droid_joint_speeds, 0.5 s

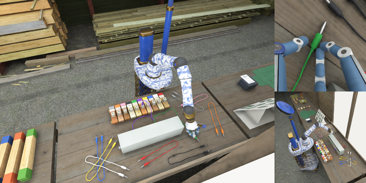R joints -13 56 -14 83 -126 -20 -139, 719 73 22, 47 14 -87, 19 -98 -5, 18, tips 0 -35 147, 7 4 148, -7 4 148. Torso joints 576. Base. Camera 1001 -448 1092, -61 18 -77, 31 95 -3

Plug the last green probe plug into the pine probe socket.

[0.01, 0.08, 0.00, -0.07, 0.01, 0.01, 0.01, 1.00, 0.000, 0.015, 0.000, 0.000, 0.000, 0.000, 0.000, 0.000, 0.000, -0.001, 0.000, 0.000, 0.000]
